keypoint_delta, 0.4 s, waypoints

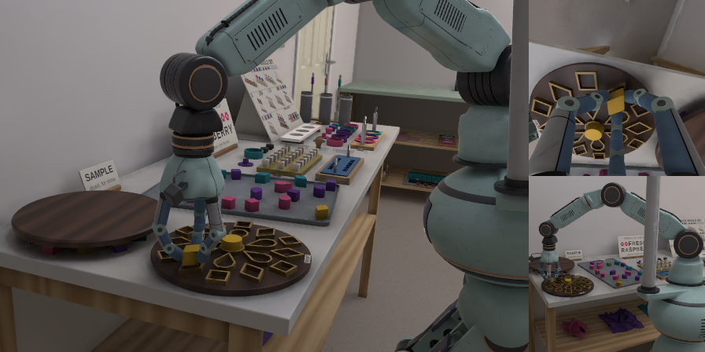R -92 320 706, 0 100 0, -79 0 61, 24, tips 0 -21 147, 17 9 146, -17 10 147. Base. Camera 365, 1 27 96, 100 -5 0

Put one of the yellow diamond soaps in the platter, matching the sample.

R500507500489501509513501491t500505498i496497498m504496498 B500500500
